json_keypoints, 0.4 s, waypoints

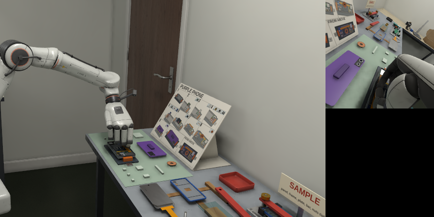R 650 -122 810, 7 -1 -100, -23 -97 0, 0, tips 24 56 155, 27 74 157, 9 62 97, -14 59 86, -30 58 77. Base. Camera -102 -1286 1395, 61 75 -28, 79 -61 8
{"arm": {"points": [641.7, -119.9, 930.0, 652.2, -111.9, 810.3, 647.5, -131.4, 810.3], "thumb": [24.0, 55.9, 154.5], "index": [26.7, 73.9, 156.5], "middle": [9.2, 62.2, 96.5], "ring": [-14.5, 58.6, 85.9], "little": [-30.2, 57.6, 77.4]}, "base": [0.0, 0.0, 0.000]}

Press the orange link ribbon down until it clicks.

{"arm": {"points": [640.4, -119.5, 923.8, 650.6, -111.4, 804.1, 646.1, -130.9, 804.0], "thumb": [24.6, 59.6, 152.6], "index": [27.4, 70.1, 154.5], "middle": [9.1, 62.1, 96.6], "ring": [-14.7, 58.4, 86.0], "little": [-29.6, 57.3, 77.2]}, "base": [-0.1, 0.1, 0.000]}
